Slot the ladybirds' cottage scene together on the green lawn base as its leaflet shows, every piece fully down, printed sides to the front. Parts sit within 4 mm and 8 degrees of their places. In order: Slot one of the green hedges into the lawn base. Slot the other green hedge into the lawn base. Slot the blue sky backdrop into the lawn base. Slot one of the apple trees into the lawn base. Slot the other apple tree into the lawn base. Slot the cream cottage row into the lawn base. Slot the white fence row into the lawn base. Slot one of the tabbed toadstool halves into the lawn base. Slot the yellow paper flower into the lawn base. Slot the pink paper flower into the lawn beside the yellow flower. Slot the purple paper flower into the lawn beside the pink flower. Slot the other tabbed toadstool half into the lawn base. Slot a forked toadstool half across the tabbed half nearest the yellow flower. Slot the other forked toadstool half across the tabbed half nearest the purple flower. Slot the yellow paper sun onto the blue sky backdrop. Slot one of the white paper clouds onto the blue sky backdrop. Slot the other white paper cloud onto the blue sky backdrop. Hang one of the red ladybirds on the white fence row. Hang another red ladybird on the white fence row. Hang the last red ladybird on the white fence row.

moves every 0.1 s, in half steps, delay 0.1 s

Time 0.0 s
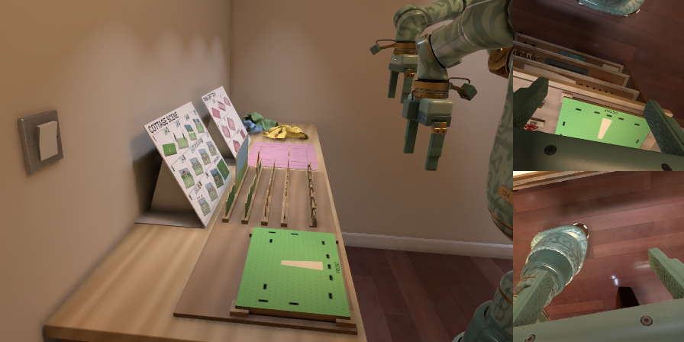C518 R608528531500600500503500600110e671457563 L587547435500600500497500400110e585478365

hold
B501498498
B504492494
R499500502 L499500502 B509484489
B513476484
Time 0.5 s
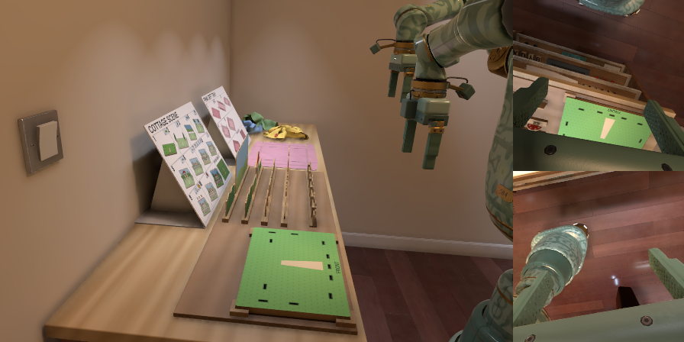C518 R608528534500600501504499600110e671457564 L587547438500600500496500400110e584478367

B516469479
B520462474
B522456470
B524452467
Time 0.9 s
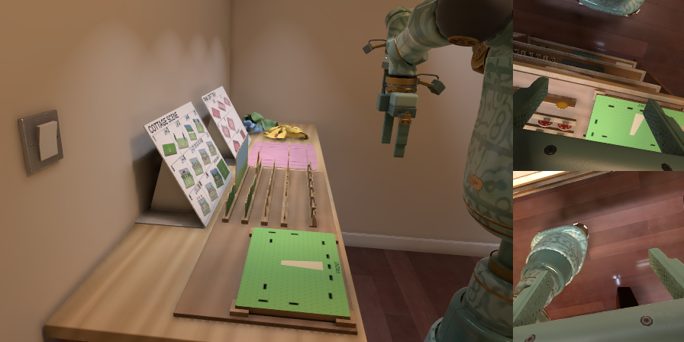C518 R608528554500600500511500599110e672457578 L579547460500600500489500401110e573478387

B526449465
B527447464
B527446463
B527447464
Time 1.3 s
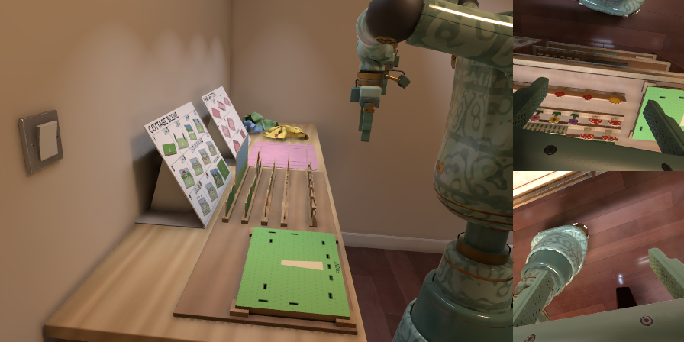C518 R611528584500600500522500598110e678457600 L572548494500600499478499402110e559478421

B526448465
B524452467
B523456470
B520463474
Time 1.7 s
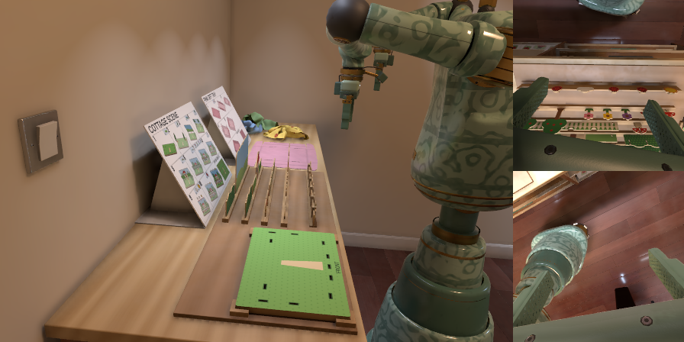C518 R617528613500600500532500595110e685457622 L569548527500600499468499405110e548478457

B516468478
B513475483
B509484489
B504492494
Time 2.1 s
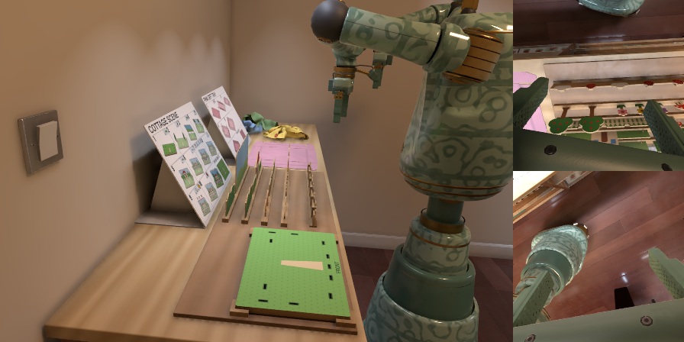C518 R622528630500600500538500592110e691457636 L569548547500600499462499407110e543478480

hold
hold
hold
hold
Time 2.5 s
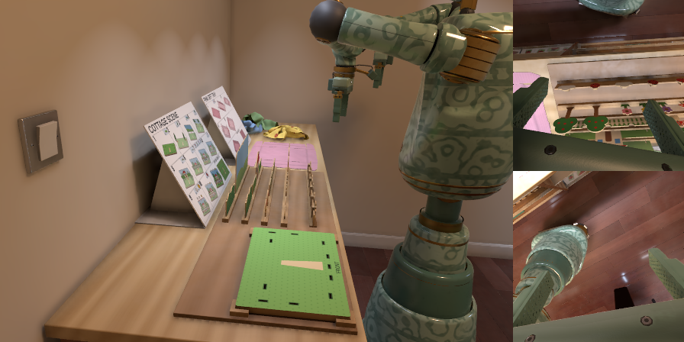C518 R623528630500600500539500592110e692457637 L569547547500600500462500408110e542478483

hold
hold
L499498497
L492498492
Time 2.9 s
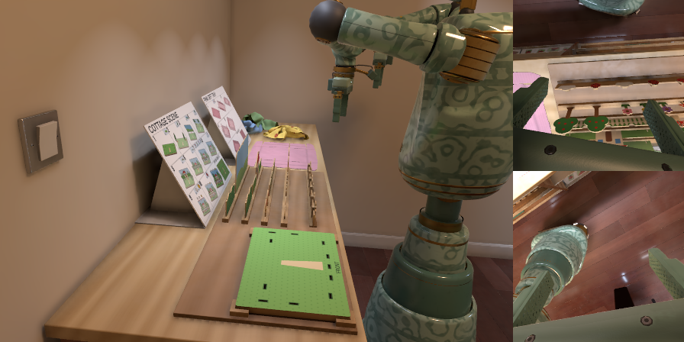C518 R623528630500600500539500592110e692457637 L569547548500600500462500408110e542478483

L481496483500502500500
L466494472500512500500
L454492461500522500500
L446490453500530500500
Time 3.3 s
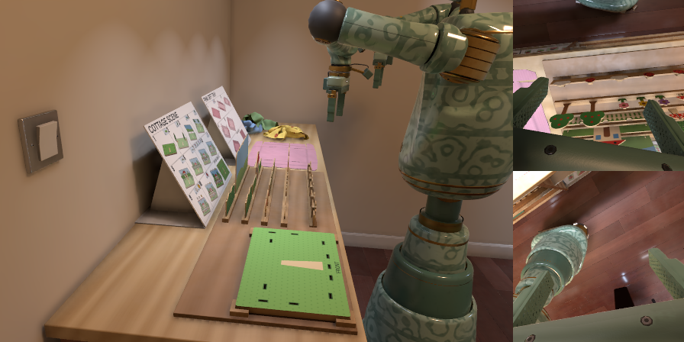C518 R623528631500600500539500592110e692457637 L563547543500600500456500410110e541479478

L441488451500534500500
L439488450500534500500
L441490451500534500500
L441490451499536502500
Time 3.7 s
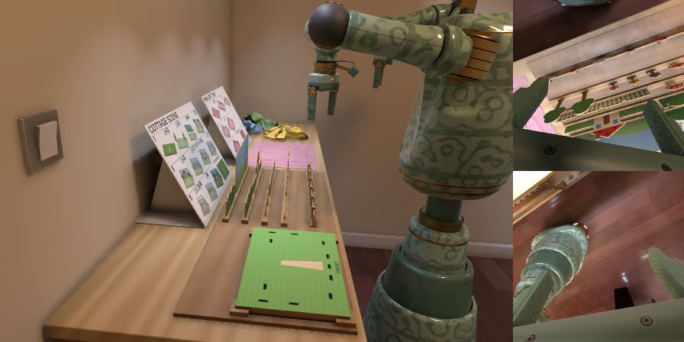C518 R623528630500600500539500592110e692457637 L550544532500600500435500424110e539482464

L441490451499534502500
L438488452500534500500
L438488452500534500500
L439490450499534502500
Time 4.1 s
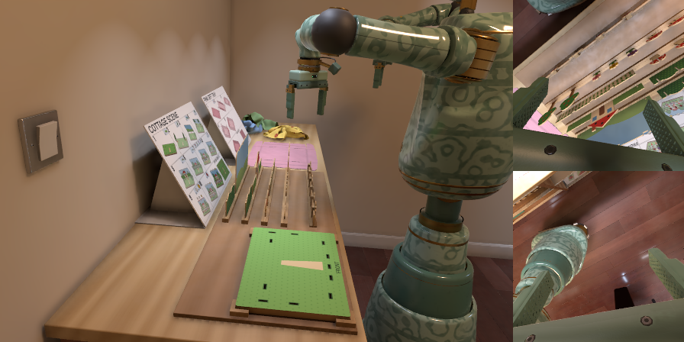C518 R623528630500600500539500592110e692457637 L537542522500600500417501445110e539485451

L441490449499536502500e507520464
L441490451499536502500
L439490450499534502500
L441490451500534500500
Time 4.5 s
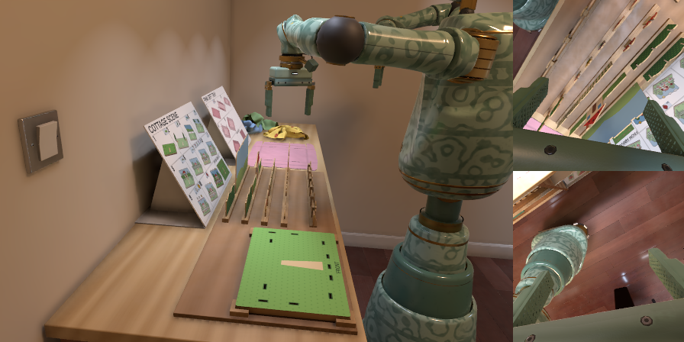C518 R623528630500600500539500592110e692457637 L523540511500600500405500469110e541489442

L441488451500534500500
L442488451499534502500
L442490453499534502500
L445490457499530502500
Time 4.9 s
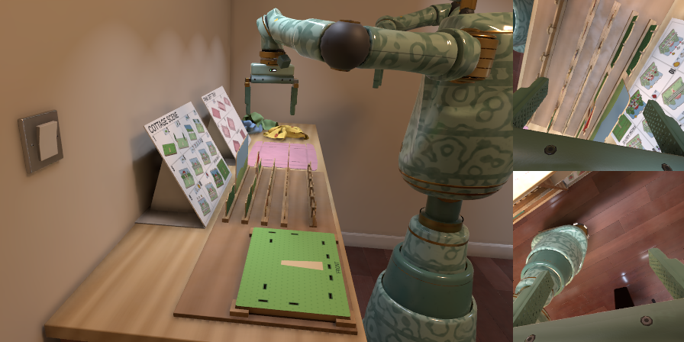C518 R623528630500600500539500592110e692457637 L510537500500600500400500496110e543491437

L450490459501524503500
L465494470499514502500
L477496482
L490496493
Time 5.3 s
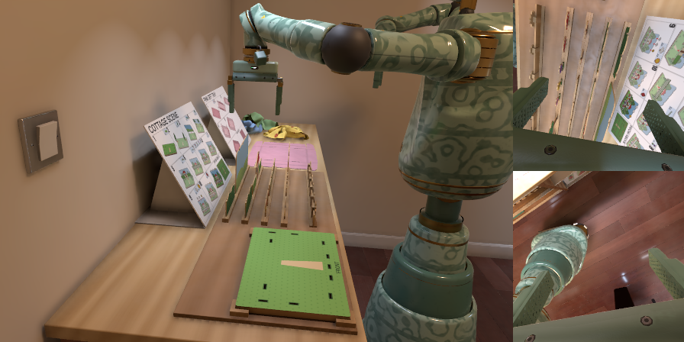C518 R623528630500600500539500592110e692457637 L500536492500600500401500511110e543493436

L498498499
hold
hold
hold
R500508500e498506499 L500510500e499510497
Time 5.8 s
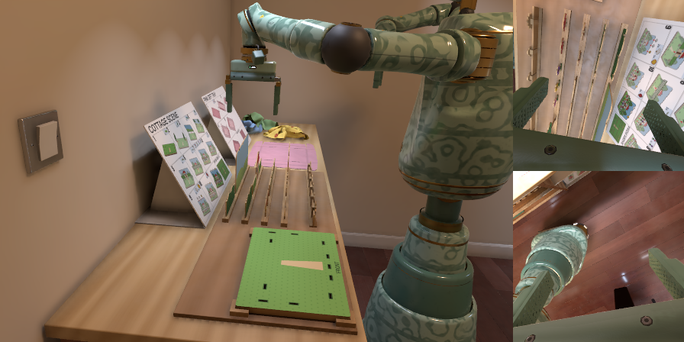C518 R623528630500600500539500592110e692457637 L499536491500600500401500511110e543493436

R500524500e497516497 L500526500e497524497
R500540500e494530498 L498540499e495536496
R498550499e495540502 L498550499501500498500e495542496
R500544500e497544503 L500544500e495540496
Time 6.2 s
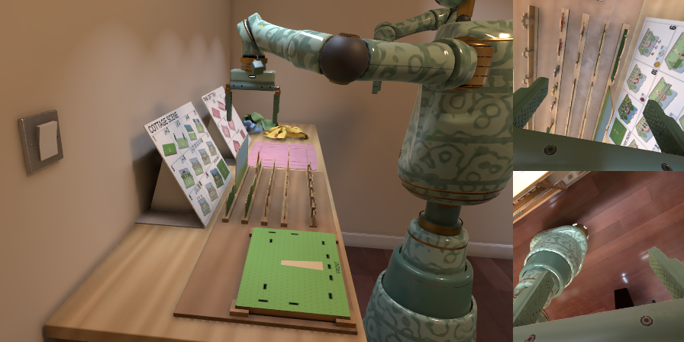C518 R622535630501600500539500592110e692460637 L499543491500600500401500511110e542497436

R500536500e500550504 L500536500e495536496
R501538498e501556509 L503536499e493538495
R498536499e499550506 L500536500e495536496
R500536500e497538501 L500536500e493534495
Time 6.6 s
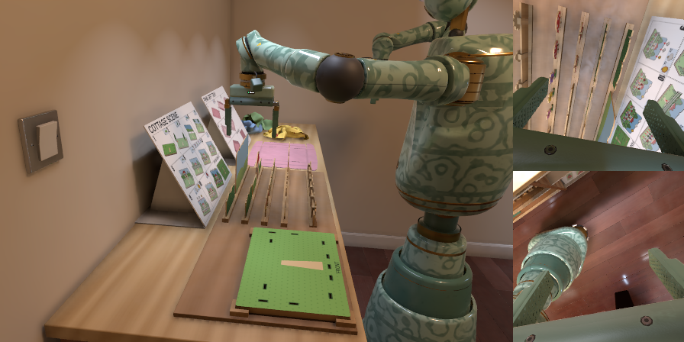C518 R622544630500600500539500592110e692471638 L499552491501600500401501511110e541506435

R500536500e494532499 L501534498e493534495
R497532501499500497500e491530501 L503526499e495530496
R497522501e493526497 L503514499e493524495
L500504500499500502500e497510497
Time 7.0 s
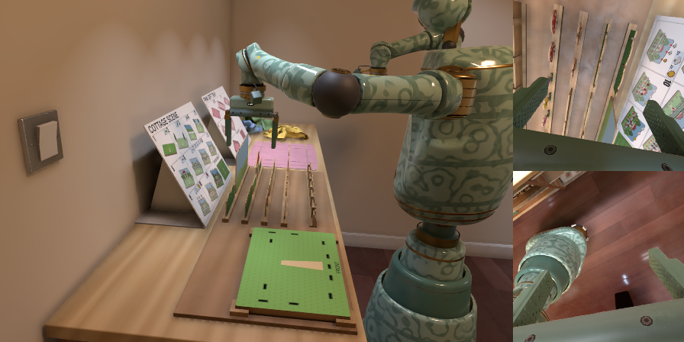C518 R622552631502600499539500592110e691479639 L499559491501600500401501511110e540514434

L502498501
hold
hold
hold
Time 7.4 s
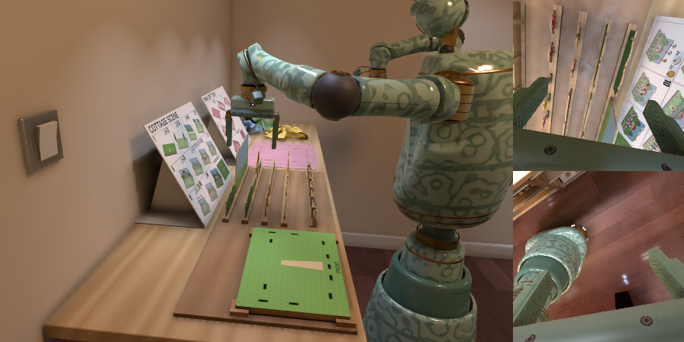C518 R622552631501600500539500592110e691481638 L499559491499600500401500511110e540515433

L498512499501500498460
L499524497500500500460
L499540497500500500460
L499558497500500500460
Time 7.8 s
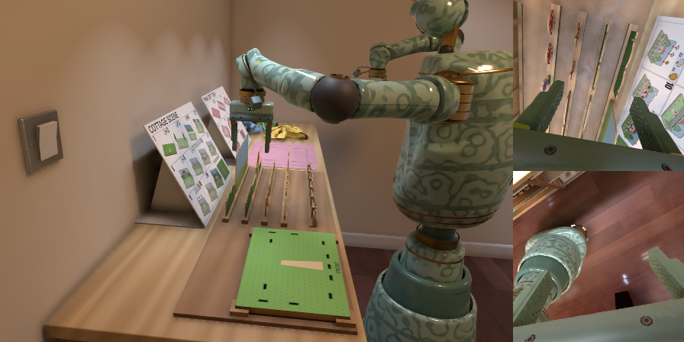C518 R621552631502600500539500592110e690481638 L499562491500600500401500511070e540516433

L500572496500500500460
L500580496500500500479
L500574496
L499562497
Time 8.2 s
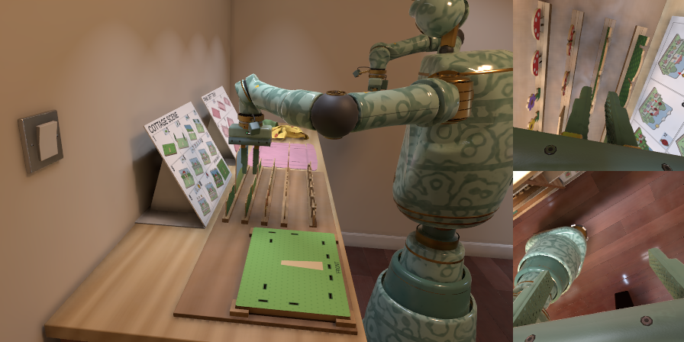C518 R621552631502600499539500592110e690481638 L499579490501600500401501511017e540524433

L499544497
L501526498
L500512500
hold
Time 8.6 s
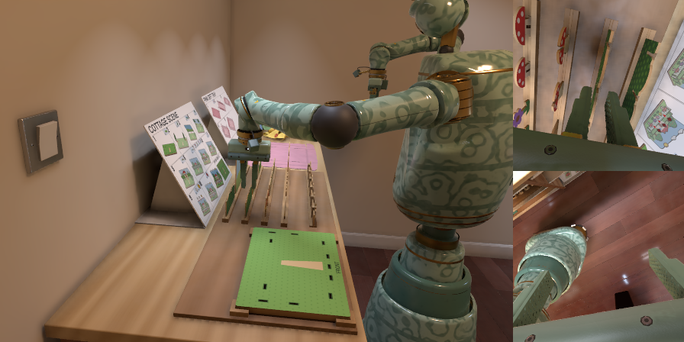C518 R621552631502600500539500592110e690481638 L498587490500600500401500511017e541529433

hold
L503498499
hold
L500500500
L500508500497498501500
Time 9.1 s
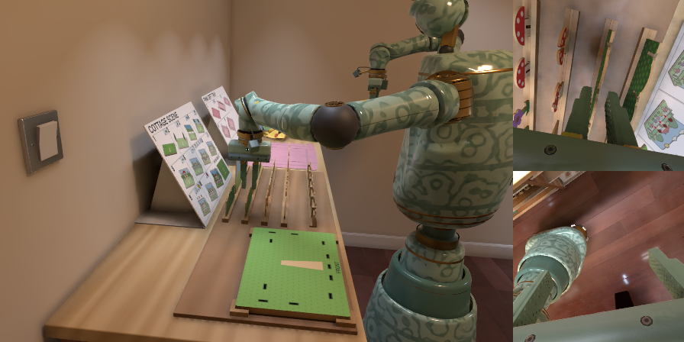C518 R621552631502600500539500592110e690481638 L499588490500600500401500511017e541529432

L502516501
L502526501
L502534501
L501530498
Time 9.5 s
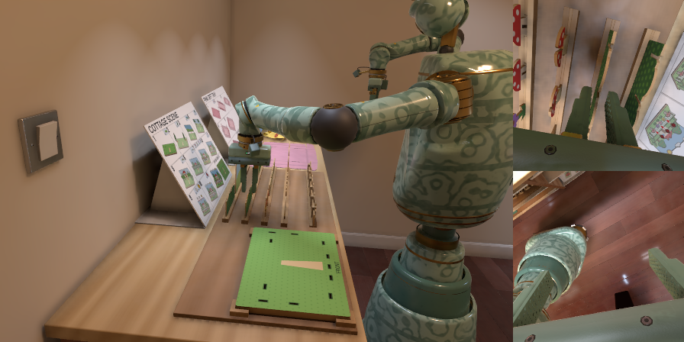C518 R621552631502600499539500592110e690481638 L499591490500600499400500510017e541531433

L501520498
L500510500
hold
hold
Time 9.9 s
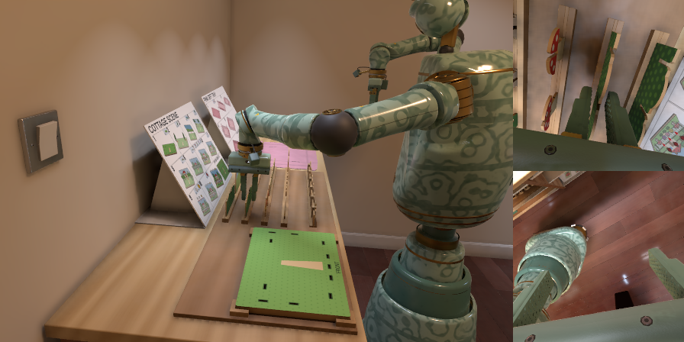C518 R621552631502600500539500592110e690481638 L499596490500600499400500510017e541533434

hold
hold
L501498498500500500483
hold
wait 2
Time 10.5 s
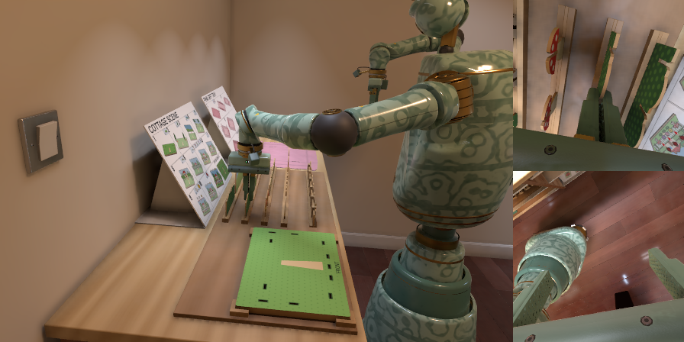C518 R621552631502600500539500592110e690481638 L499596490500600499400500510002e541533434

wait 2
L502488501
L502472501
L501452498
L503438493
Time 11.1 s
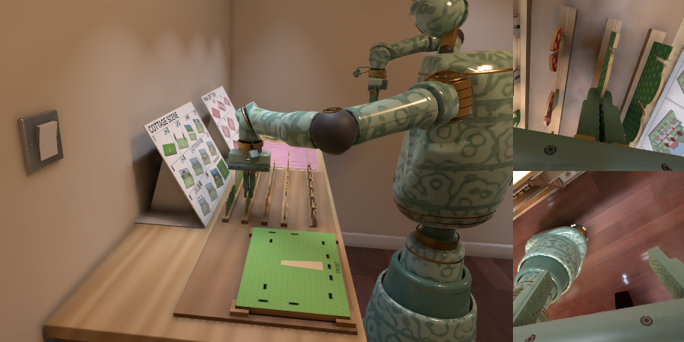C518 R621552631502600499539500592110e690481638 L499593490500600499400500510002e541532433

L506438472500496500500
L506448450500488500500
L511464435501476498500
L513478423499468497500
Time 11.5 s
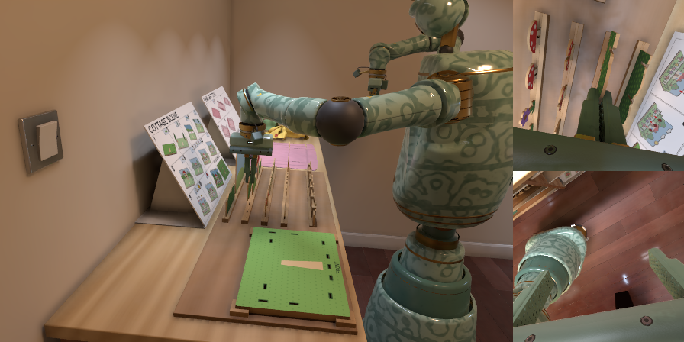C518 R621553631502600499539500592110e690481638 L500581484499600499400499506002e543526428

L513488419498464499500
L512494420500462500500
L512498422500462500500
L512502422500464500500
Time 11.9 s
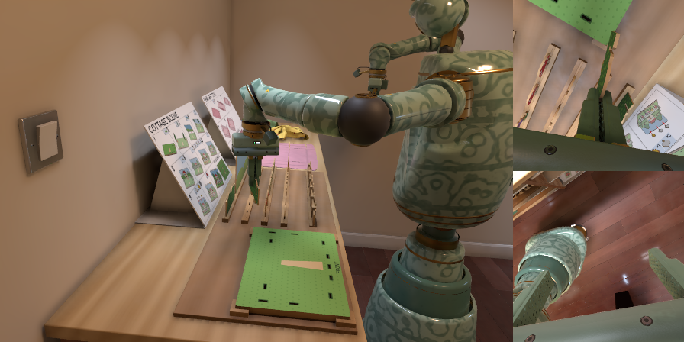C518 R621552631502600499539500592110e690481638 L502577467500600499402499479002e551523415

L512502420500464500500
L512502420498462499500
L512502422498462499500
L512502420500464500500
